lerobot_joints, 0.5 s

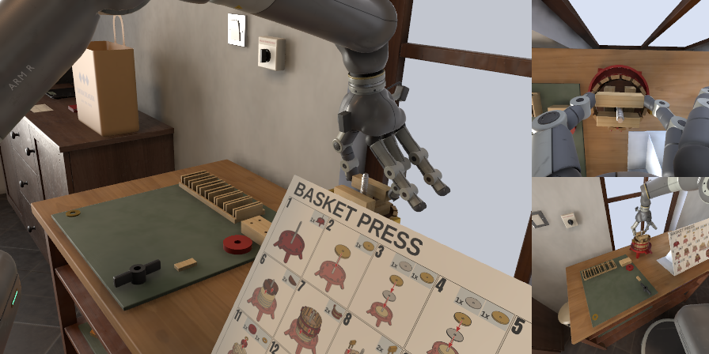R joints -20 40 -5 66 -17 72 65, 753 218 989, 21 6 -98, 36 -93 2, 79, tips 0 -53 176, 30 125 156, 0 49 180, -30 125 157. Torso joints 671. Base. Camera 345 -508 1316, 25 89 -38, 97 -26 3
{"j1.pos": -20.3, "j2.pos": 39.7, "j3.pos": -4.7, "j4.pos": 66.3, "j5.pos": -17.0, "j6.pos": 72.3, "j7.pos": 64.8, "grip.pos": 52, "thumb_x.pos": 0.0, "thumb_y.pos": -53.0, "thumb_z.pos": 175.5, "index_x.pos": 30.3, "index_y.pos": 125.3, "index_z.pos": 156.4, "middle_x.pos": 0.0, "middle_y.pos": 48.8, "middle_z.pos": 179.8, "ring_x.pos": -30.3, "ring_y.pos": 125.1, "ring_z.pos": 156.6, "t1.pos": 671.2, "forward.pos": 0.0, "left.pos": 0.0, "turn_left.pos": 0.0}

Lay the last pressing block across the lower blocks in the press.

{"j1.pos": -20.5, "j2.pos": 39.8, "j3.pos": -4.8, "j4.pos": 67.9, "j5.pos": -16.6, "j6.pos": 70.2, "j7.pos": 65.6, "grip.pos": 42, "thumb_x.pos": 0.0, "thumb_y.pos": -41.5, "thumb_z.pos": 174.6, "index_x.pos": 30.3, "index_y.pos": 126.3, "index_z.pos": 155.5, "middle_x.pos": 0.0, "middle_y.pos": 33.9, "middle_z.pos": 178.2, "ring_x.pos": -30.3, "ring_y.pos": 127.1, "ring_z.pos": 154.7, "t1.pos": 671.2, "forward.pos": 0.0, "left.pos": 0.0, "turn_left.pos": 0.0}
